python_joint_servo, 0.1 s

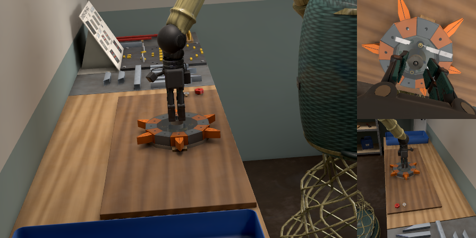R joints 151 -11 33 112 -11 -38 36, 588 119 97, 0 0 -100, 11 -99 0, 48. Torso joints 555. Camera 440 1735 704, 8 -93 -36, -100 -6 -6
arm.servo_j([2.638, -0.198, 0.578, 1.949, -0.195, -0.671, 0.636])
arm.gripper.move(0.048)
torso.move(0.555)

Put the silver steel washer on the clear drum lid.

arm.servo_j([2.651, -0.151, 0.579, 1.965, -0.232, -0.693, 0.568])
